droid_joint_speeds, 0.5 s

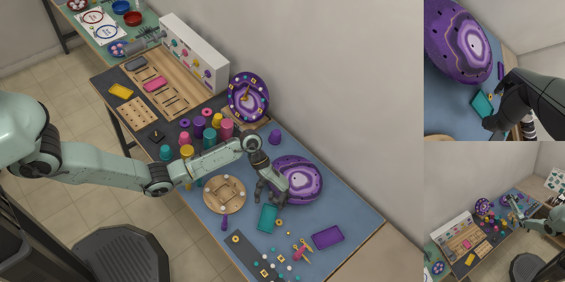R joints 19 35 74 -42 -90 18, 631 -348 68, -43 -27 -86, 58 -82 -3, 44, tips 19 13 149, 19 100 150, 8 52 90, -13 48 80. Torso joints 604. Base. Camera 134 -613 1210, 36 44 -82, 78 -62 1

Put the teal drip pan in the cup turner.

[0.03, -0.01, -0.11, -0.03, 0.09, 0.12, 0.61, 0.000, 0.000, 0.000, 0.000, 0.000, 0.000, 0.000, 0.000, 0.000, 0.000, 0.000, 0.000, 0.000, 0.000, 0.000, 0.000]
